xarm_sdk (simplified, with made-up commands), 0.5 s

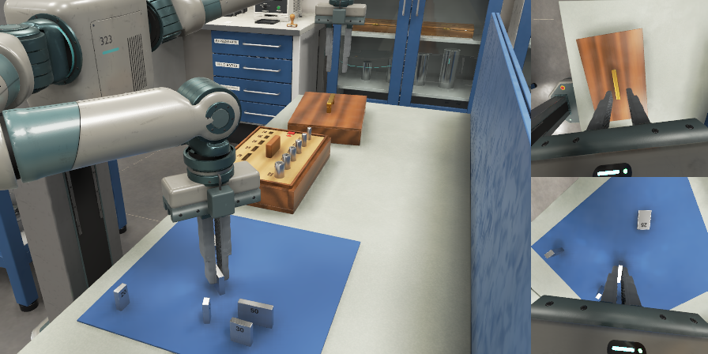R 523 -375 31, 0 0 -100, 69 72 0, 8. L 531 402 164, 0 0 -100, 99 11 0, 32. Base. Camera 788 -891 484, -30 84 -45, 94 34 0
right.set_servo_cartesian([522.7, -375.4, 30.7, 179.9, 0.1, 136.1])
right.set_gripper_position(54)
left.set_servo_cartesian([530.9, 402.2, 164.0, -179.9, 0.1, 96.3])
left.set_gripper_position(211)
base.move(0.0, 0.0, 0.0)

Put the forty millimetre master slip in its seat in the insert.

right.set_servo_cartesian([521.2, -367.3, 59.2, 180.0, 0.0, 134.3])
right.set_gripper_position(0)
left.set_servo_cartesian([530.8, 402.1, 164.1, -179.9, 0.1, 96.3])
